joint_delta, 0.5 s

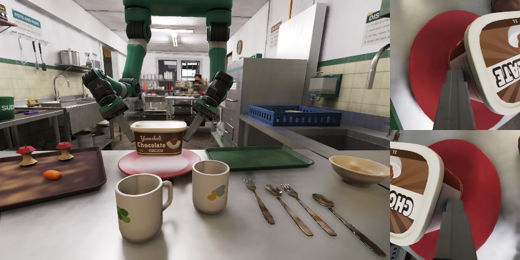R joints 10 21 84 -142 89 -14, 447 -124 96, 32 57 -76, 26 -82 -50, 0. L joints -3 15 94 -150 81 2, 437 54 96, 39 -51 -76, -18 -86 48, 0. Torso joints 566. Base. Camera 1045 64 265, -97 2 -23, 2 100 2

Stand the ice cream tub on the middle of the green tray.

R454490531494494544500 L543492529522536476500 B500500500
